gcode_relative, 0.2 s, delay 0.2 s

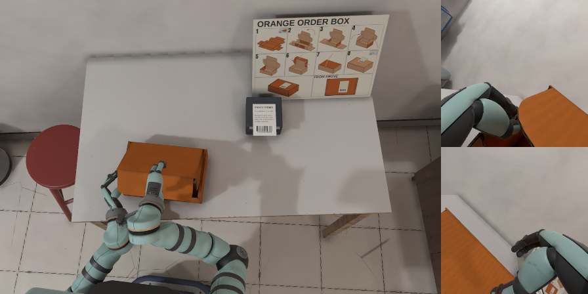R 473 -24 199, 39 -1 -92, 92 -1 39, 61, tips 13 3 105, 18 76 106, 4 77 106. L 501 115 109, 94 -34 -4, -34 -94 0, 1, tips 12 -32 104, 17 -44 106, 3 -46 106. Base. Camera 186 -262 1326, 34 6 -94, 12 -99 -3

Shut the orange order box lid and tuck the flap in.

T1 G91 G1 X0.3 Y-0.8 Z-4.6 A0.1 B2.6 C0.5 S61.8
T2 G91 G1 X-0.1 Y0.0 Z0.3 A-0.1 B-0.1 C-0.3 S0.0
T2 M100 (thumb) -0.3 7.2 2.0
T2 M100 (index) 0.3 -7.6 2.1
